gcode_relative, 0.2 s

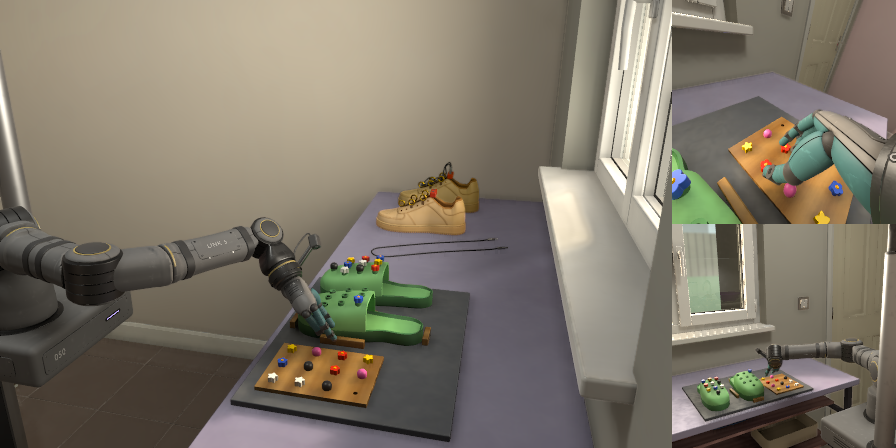R 645 115 79, 56 20 -81, 34 -94 0, 21, tips 13 16 105, 12 63 106, 6 37 62. Base. Camera 918 -798 617, -26 91 -33, 96 27 -1

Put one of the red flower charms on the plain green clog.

G91 G1 X-0.3 Y-1.4 Z-11.3 A0.1 B-0.1 C-0.7 S21.5
